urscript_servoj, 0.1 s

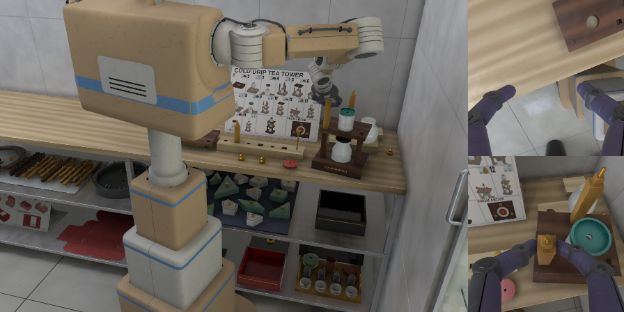R joints 96 53 -124 106 -25 -34 -147, 534 -334 261, 70 5 -71, 8 -100 1, 13, tips 0 -15 145, 0 15 146. L joints 107 56 -117 128 -71 -7 -115, 323 331 257, 11 -1 -99, -8 -100 0, 73, tips 0 45 146, 0 -44 147. Torso joints 645. Base. Camera -851 -753 838, 75 44 -49, 51 -86 0
servoj([1.6828, 0.9282, -2.1671, 1.8478, -0.4365, -0.5997, -2.5620]) # right
rq_move(228) # right
set_thumb([0.000, -0.015, 0.145]) # right
set_index([0.000, 0.015, 0.146]) # right
servoj([1.8594, 0.9754, -2.0468, 2.2359, -1.2343, -0.1249, -2.0059]) # left
rq_move(107) # left
set_thumb([0.000, 0.045, 0.146]) # left
set_index([0.000, -0.044, 0.147]) # left
set_torso([0.645])
set_base([0.000, 0.000, 0.0000])

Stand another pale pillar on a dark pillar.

servoj([1.6818, 0.9276, -2.1674, 1.8462, -0.4355, -0.5989, -2.5626]) # right
rq_move(255) # right
set_thumb([0.000, -0.016, 0.145]) # right
set_index([0.000, 0.016, 0.146]) # right
rq_move(106) # left
set_index([0.000, -0.045, 0.147]) # left
